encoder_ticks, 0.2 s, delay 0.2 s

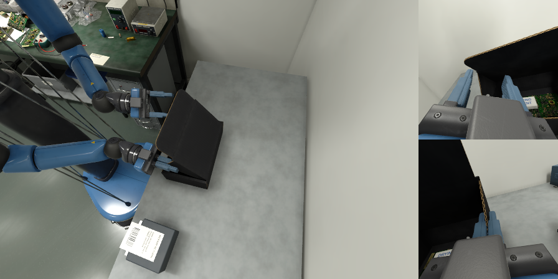R joints -36 -2 77 -108 -37 117, 559 -25 130, 100 2 -4, 2 -100 -5, 6. L joints -35 -20 108 -90 -50 59, 479 146 217, 97 26 -3, 20 -81 -54, 56. Torso joints 781. Base. Camera 758 -195 733, -19 44 -88, 94 33 -4
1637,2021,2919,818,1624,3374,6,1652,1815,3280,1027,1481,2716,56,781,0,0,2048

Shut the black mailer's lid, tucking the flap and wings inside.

1636,2021,2919,823,1624,3371,4,1595,1856,3433,1243,1373,2125,56,781,0,0,2048
